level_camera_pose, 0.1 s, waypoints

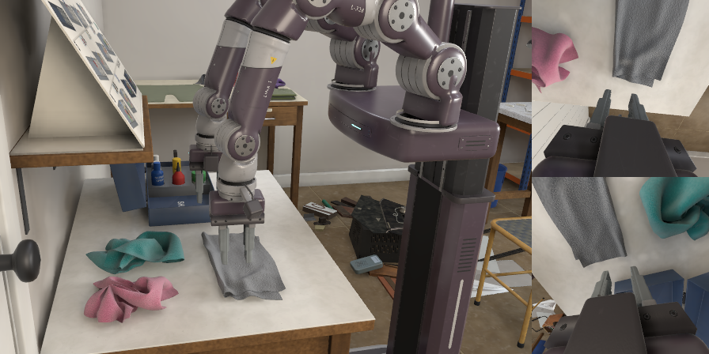R -118 469 1129, -2 100 -1, -99 -2 -17, 37. L -40 470 853, 1 100 1, 98 -1 18, 34. Base. Camera 574, 1 35 94, 100 -3 0
R471617532498600499401498483037 L490618463501600501598499518034 B500500500

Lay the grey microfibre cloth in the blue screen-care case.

R476618531495600497400496504037 L488619468502600503600498498037
